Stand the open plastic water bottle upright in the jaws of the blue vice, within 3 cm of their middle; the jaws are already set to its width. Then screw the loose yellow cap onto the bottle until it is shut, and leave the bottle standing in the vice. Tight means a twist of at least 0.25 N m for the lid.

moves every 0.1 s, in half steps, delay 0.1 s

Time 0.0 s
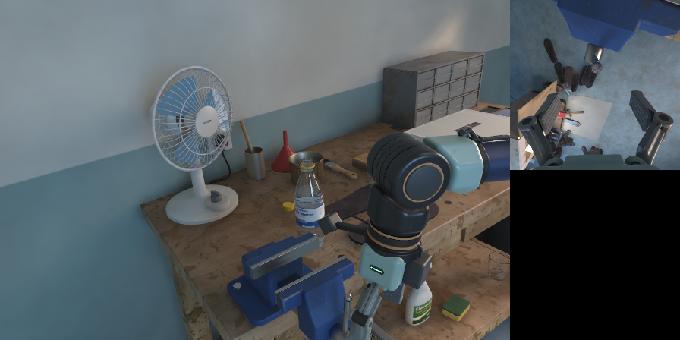C524 R530607350487599499566509575096e613547363

hold
R502482503
R506454508503502500493
R507432524506506501500
R504418544508506501493
R500422569510506503500
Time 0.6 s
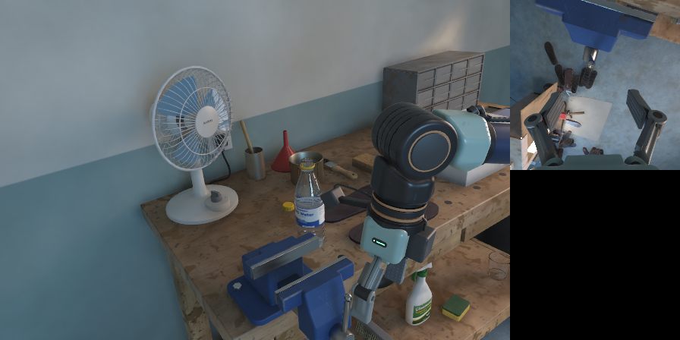C524 R531596354486599502568508573088e614547363

R496436587510508503495
R491454597508508501500
R486462604508508501495
R485466607510508503500
R488468607510506503496
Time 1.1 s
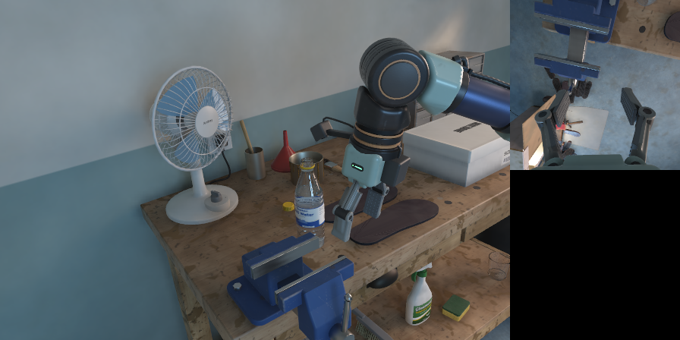C524 R529581378484598510572505569075e612547367

R486468608510506503500
R486468608510508503496
R486466608510508503500
R486466608510506503496
R485466609511506505500
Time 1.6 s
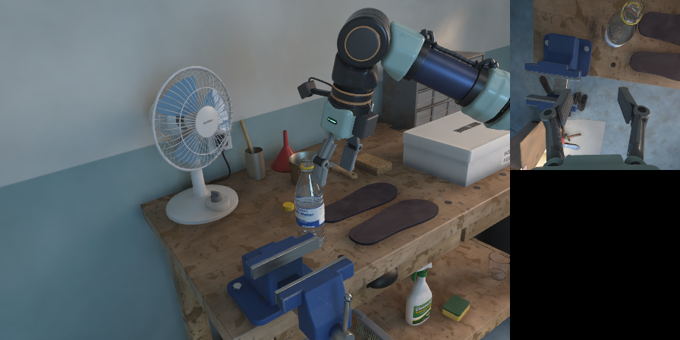C524 R525571410482596519576502565062e603544375

R485468607511508505500
R488472590510506503500
R491478570507504503500
R495486545504504502500
R498494518503502500497
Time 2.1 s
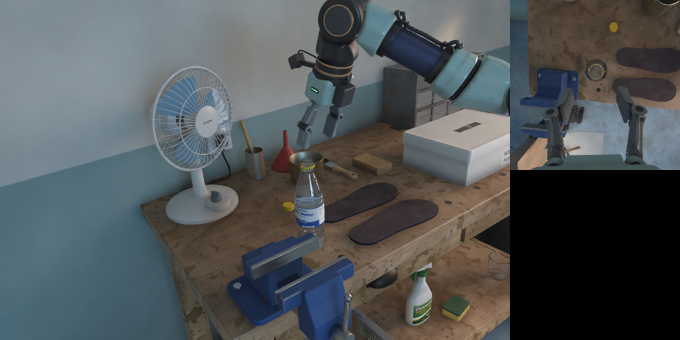C524 R522565430480595525579500561063e597541382

hold
R500500500
hold
hold
R498504501
R493520505
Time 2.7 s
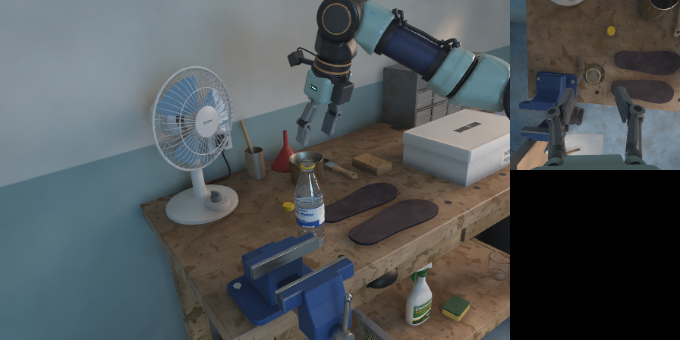C524 R522565432480594526579500561060e596540383

R489538508500500500497
R487550512
R485554513500500500494
R488548511
R493538510501500502497
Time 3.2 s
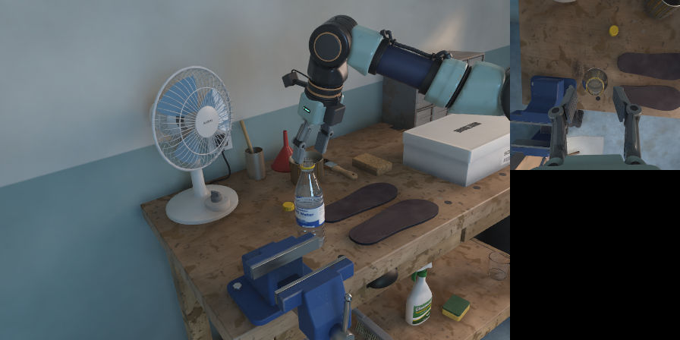C524 R519577434481595526579499561054e596540384

R494532509
R496528508
R496516505
hold
hold
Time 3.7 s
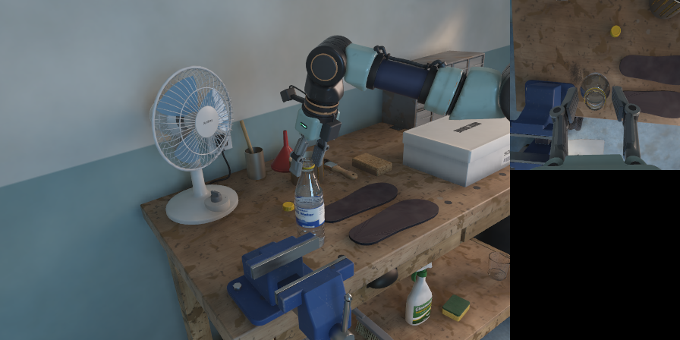C524 R517583436480594527579500561050e595540384

R502500499500498500471
hold
R500500500
hold
hold
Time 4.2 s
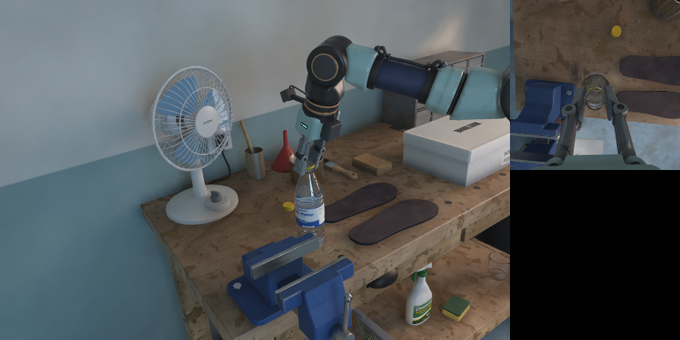C524 R518583436480594526579500561026e596540384

hold
hold
hold
R500478500
R500454500
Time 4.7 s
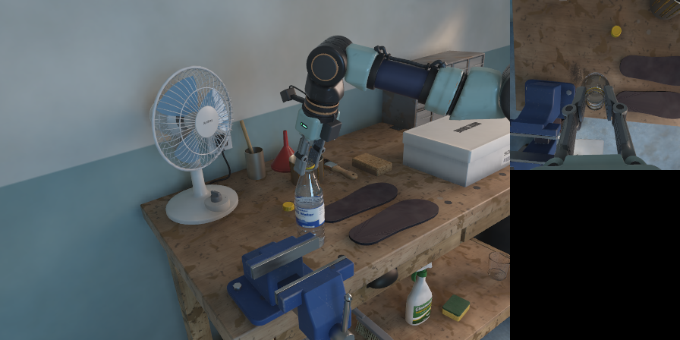C524 R518582436480594526579500561026e596540384

R499432496
R503422483500498500500
R512434459500492500500
R521456433499486498500
R527480417499482498500
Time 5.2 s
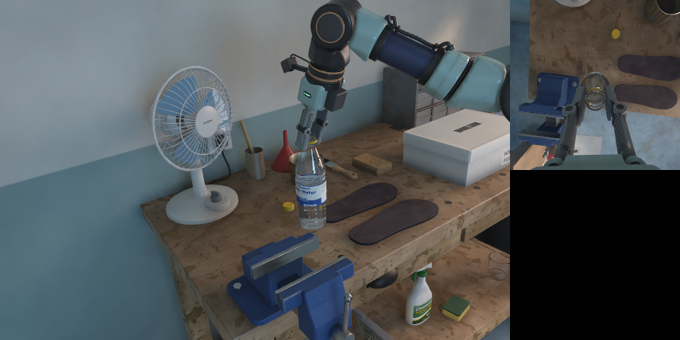C524 R520567430478594526576500565026e595540384

R527492414497480500500
R529498413498480501500
R529500413500480500500
R526498420500482500500
R523498429500484500500
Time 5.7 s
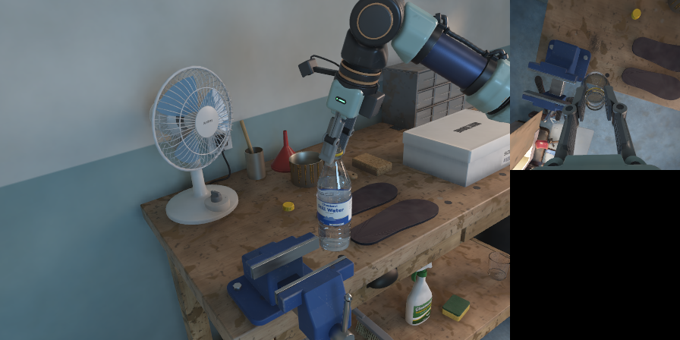C524 R528565405474594521563500578026e608546372

R518498443500486500500
R513498456500490500500
R505498477
hold
R500498500
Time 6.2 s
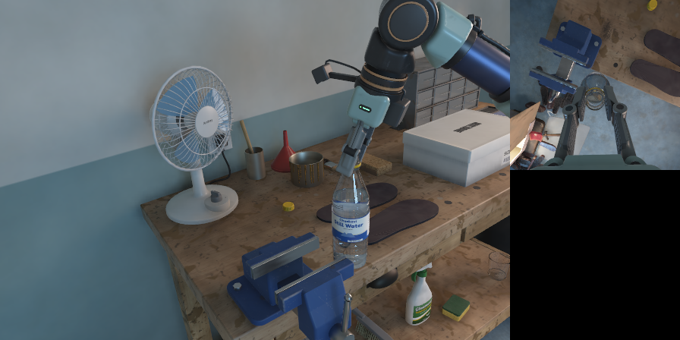C524 R531565395473594519557500582026e613547369

hold
hold
R497498500499500498500
R494498499
R493496497499500498500
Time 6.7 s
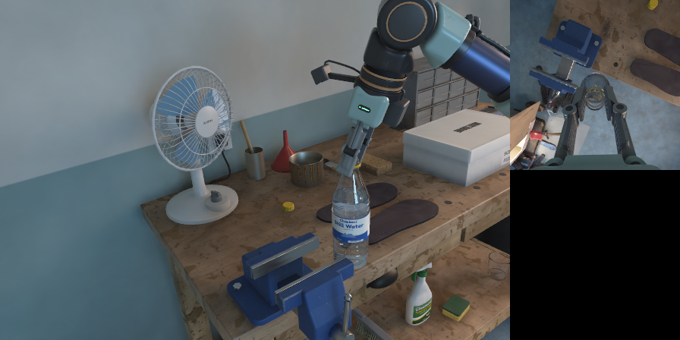C524 R531565395473595519557500582026e612547369

R492498496
R477498489
R463498480498500501500
R453498472
R453498472
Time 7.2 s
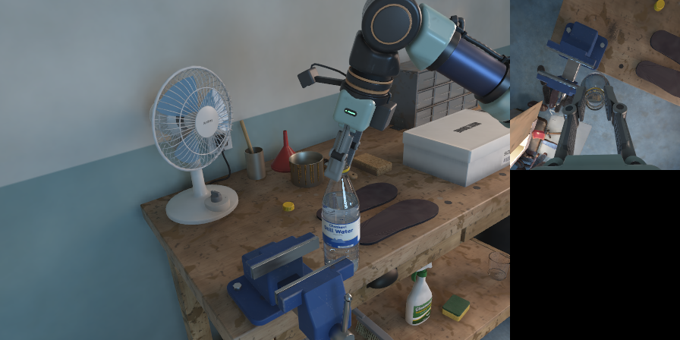C524 R525566392474595518557500582026e608546370

R452498471
R450496472
R449496470
R453496472
R464500477
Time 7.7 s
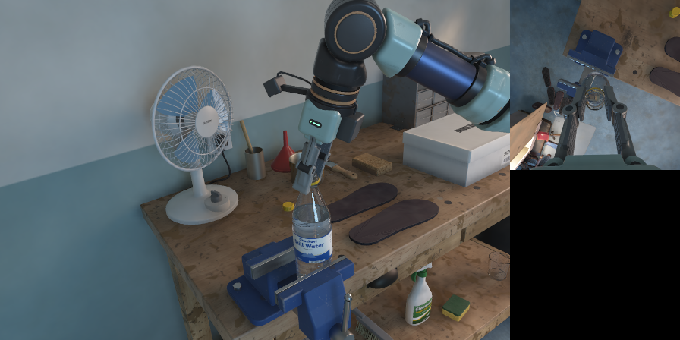C524 R511566384474595518557500582026e597543368

R471502484
R484506492
R492508496
R498506497
hold
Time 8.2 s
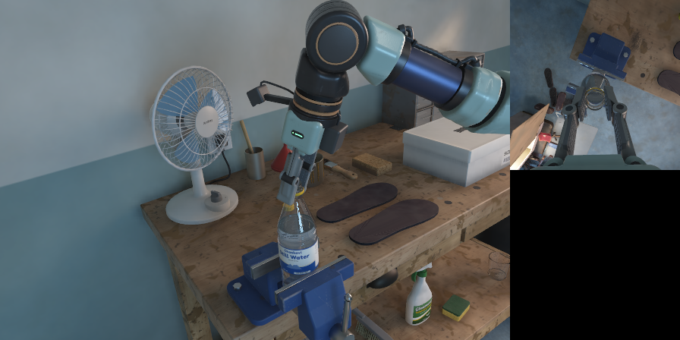C524 R506568381474595518557500582026e592541367

R500500500
hold
R500502500500500500529
R500502500
hold
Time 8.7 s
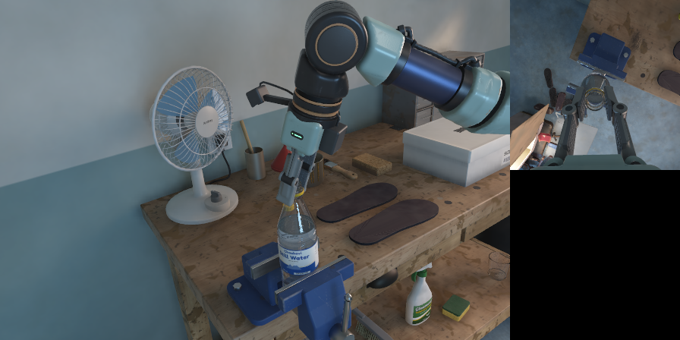C524 R506568381474595518557500582035e592541367

hold
hold
hold
hold
hold
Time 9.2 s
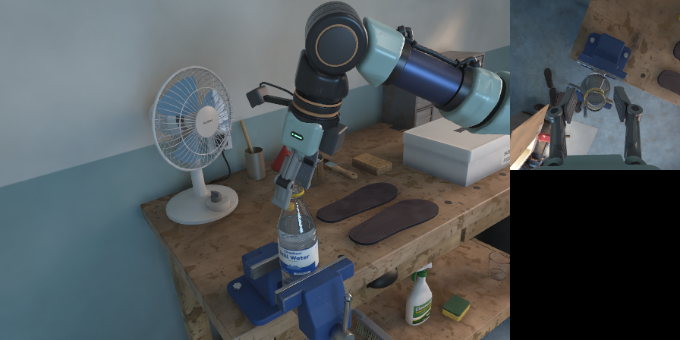C524 R506568381474595518557500582055e592541367

R502474499
R506448501500500500505
R506442525499504498500
R510454555499508498500
R507480581500512500500
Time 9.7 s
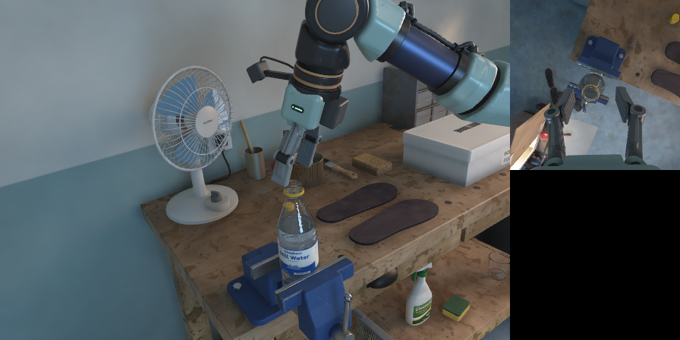C524 R507558384474595518558500581060e590539368

R504506595502514499500
R505518600500516497500
R505520603500516500500
R506520604501516502500
R506518604502516499500
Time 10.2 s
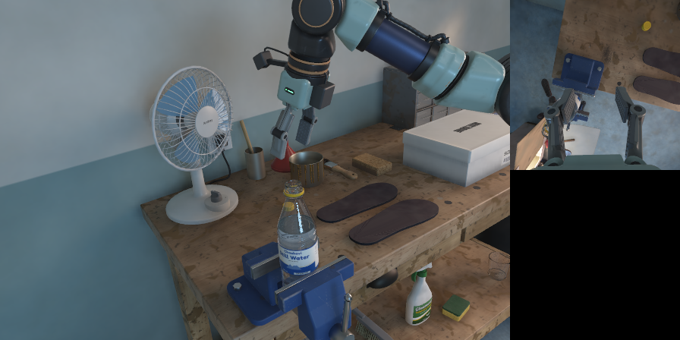C524 R509561413478595521570501572060e588537379

R505518603502516499500
R503518604501516502500
R506520604501516502500
R505518600503514500500
R505520603503516500500
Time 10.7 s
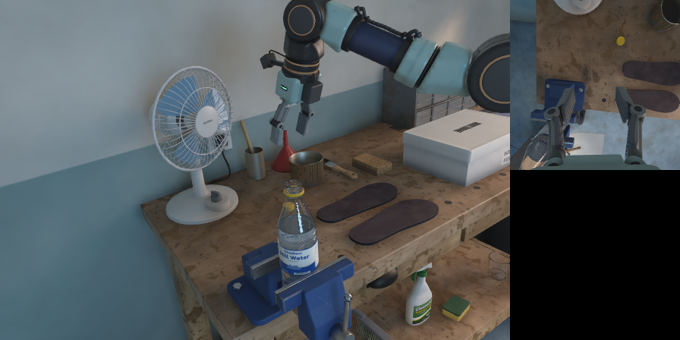C524 R510566441481595524579500561060e585532391

R505520603503516500500
R505518600503514500500
R504516595504514502500
R503512576502512503500
R501510556501508502500
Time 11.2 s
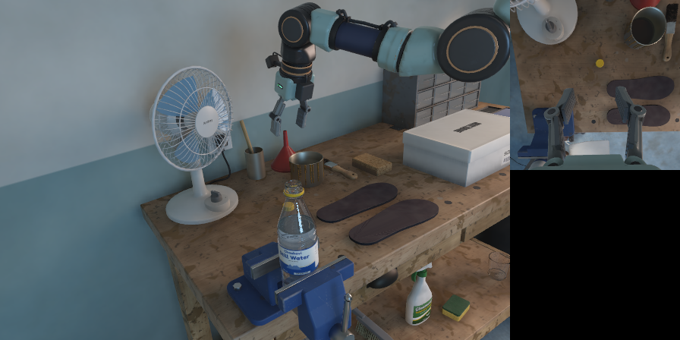C524 R511570465484595527586500550060e581525402

R501506529
R499502508503502500500
hold
hold
hold
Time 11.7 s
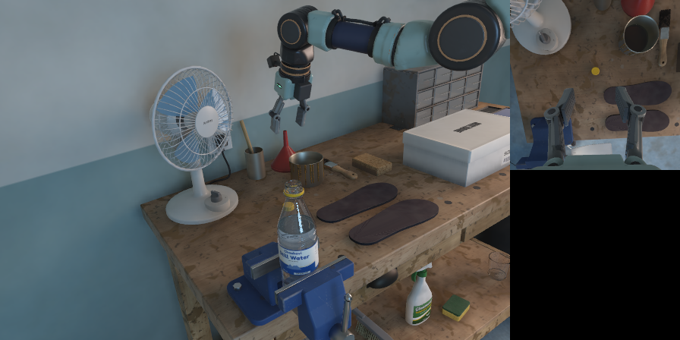C524 R511571471485595529588500548060e580522406

R500506500e500506500
R500516500e500516500
R500530500e500530500
R500540500e500538500
R500548500e500540500
R500548500e500540500
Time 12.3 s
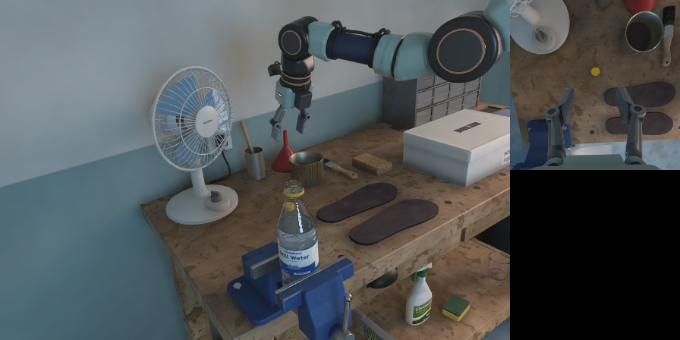C524 R511579471485595529588500548060e580529406

R500544500e500540500
R500538500e500540500
R500538500e500540500
R500540500e500540500
R500538500e500538500
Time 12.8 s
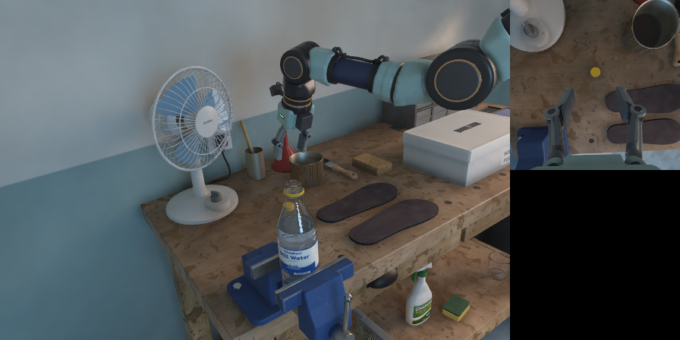C524 R511590471485595529588500548060e580538406

R500540500e500540500
R500540500e500540500
R500536500e500540500
R500538500e500540500
R500540500e500540500
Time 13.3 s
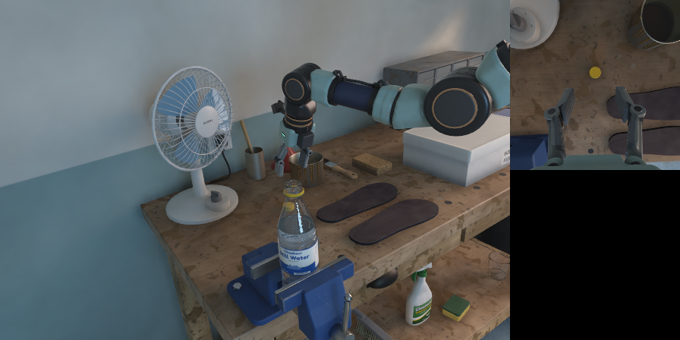C524 R511600471485595529588500548060e580549406

R502540499e500540500
R500536500e500538500
R500538500e500538500
R500534500e498538501
R500528500e498538501
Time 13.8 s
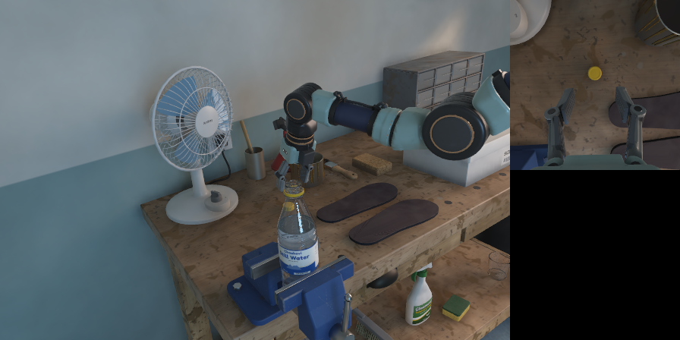C524 R511611471485595529588500548060e580560406

R500518500e498528501
hold
hold
hold
hold
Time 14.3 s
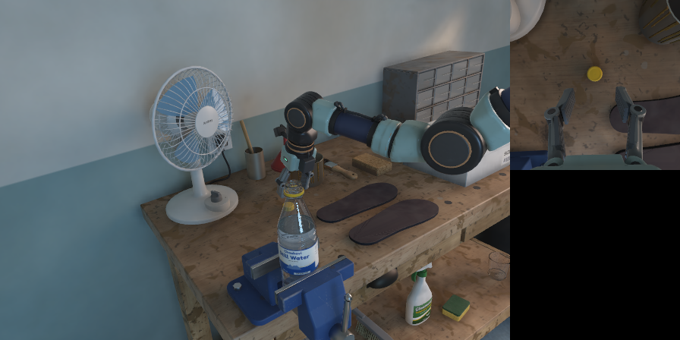C524 R511615471485595529588500548060e580565406

R494522512500498500500
R487544524500496500496
R485552528500496500500
R486550522500496500494
R490542517
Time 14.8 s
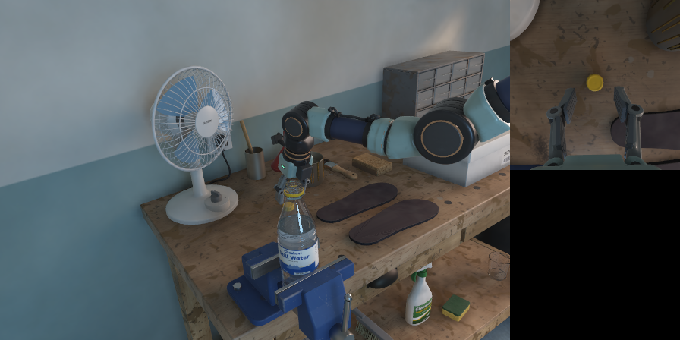C524 R509624475485595528587499550055e575558411

R494530512
R498516504
hold
hold
R500500500500500500478
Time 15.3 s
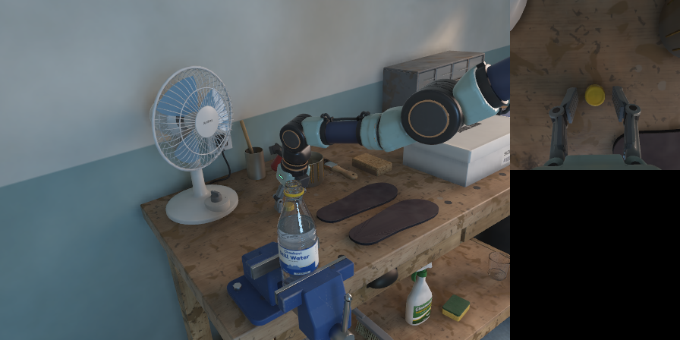C524 R508629477484595528586500551052e573554413

hold
hold
hold
R498500501500500500497
hold
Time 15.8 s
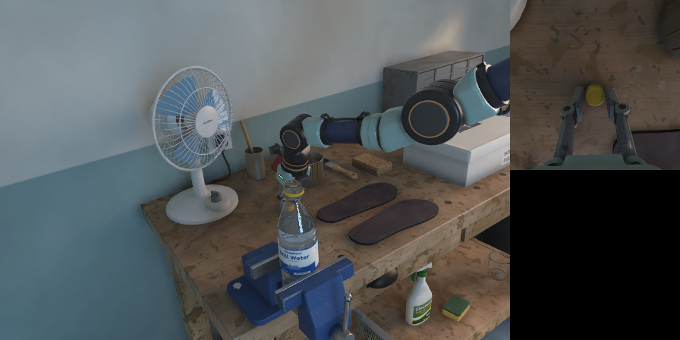C524 R508629477484595528586500550031e573554413

R500500500
R502500499500500500496
R500500500498500501508
hold
hold
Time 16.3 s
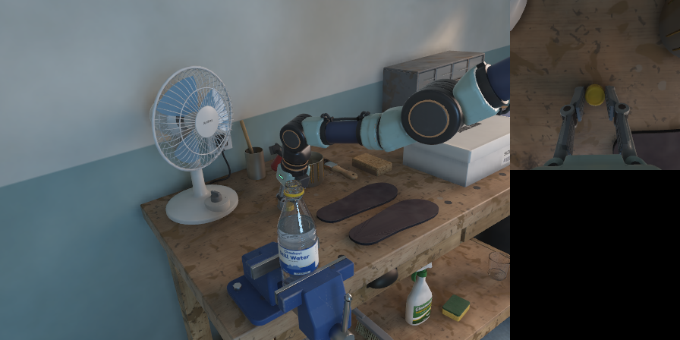C524 R508629477484595528586500550030e573554413

hold
R500494500
R500486500e502492496
R502476499e500476497
R500466500e499464498
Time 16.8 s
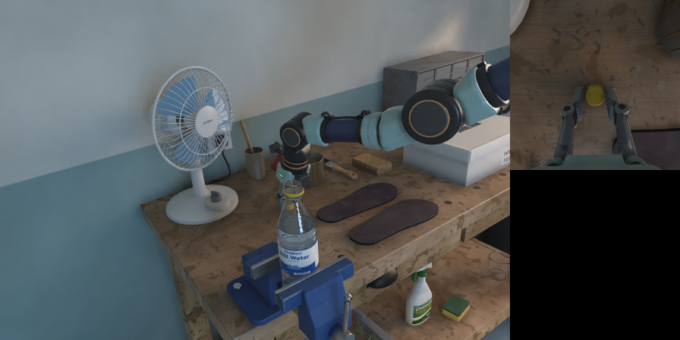C524 R508628477484595527586500550031e574553413

R500458500e500464497
R500450500e504470495
R500454500e502468496
R500466500e500464500
R500470500e500464500
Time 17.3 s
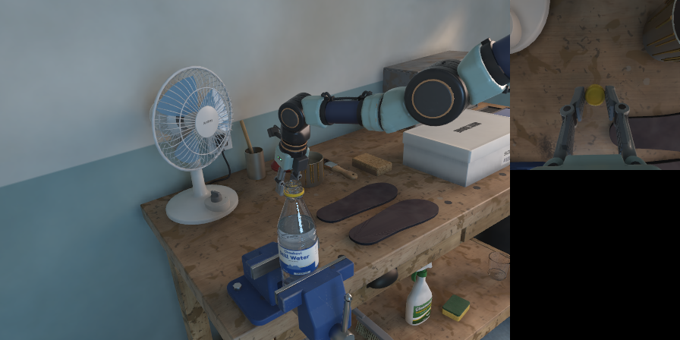C524 R508615477484595527586500550031e574542413

R500468500e502464499
R500466500e500464497
R500464500e500464497
R500466500e502464499
R500464500e502464499
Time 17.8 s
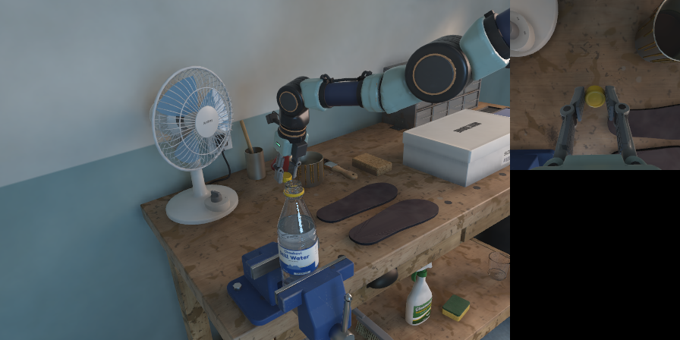C524 R508606477484595527586500550031e574533413

R500464500e502464499
R502464499e500464497
R500464500e500460500
R500464500e500462500
R500464500e500462500
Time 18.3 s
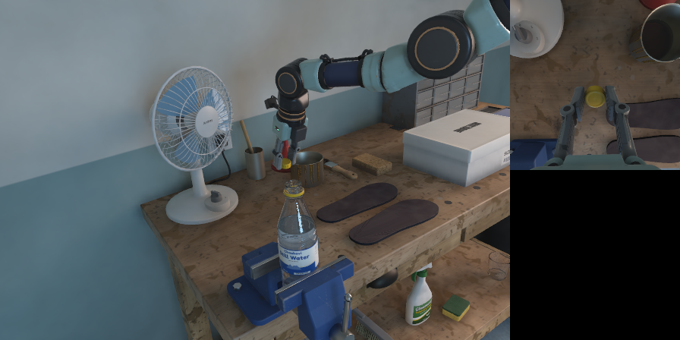C524 R508596477484595527586500550031e574522413

R500464500e502462499
R500464500e500462500
R500464500e500464500
R500462500e500464497
R500464500e500464500
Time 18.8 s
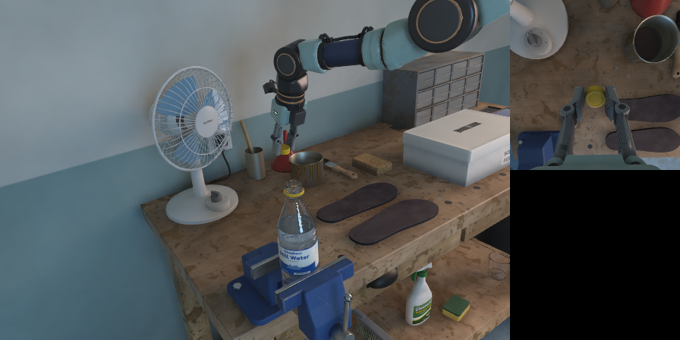C524 R508586477484595527586500550031e574512413

R500466500e500462500
R500464500e500462500
R500462500e502464499
R500466500e500462500
R500476500e497458502
